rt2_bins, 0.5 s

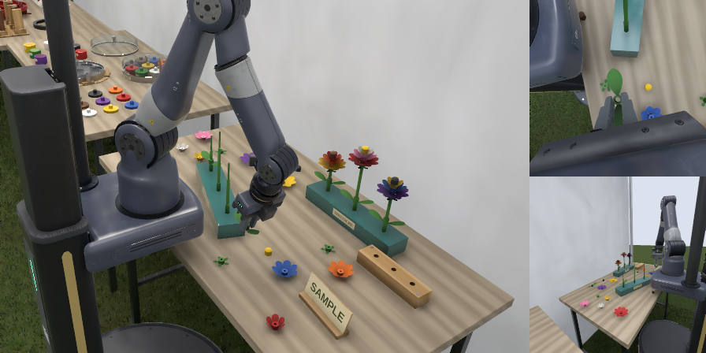R 229 -176 133, -2 39 -92, 100 6 0, 15. Base. Camera -359 -1013 876, 52 69 -51, 82 -57 6

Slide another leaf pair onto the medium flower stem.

0 148 192 184 128 127 143 229 128 128 128
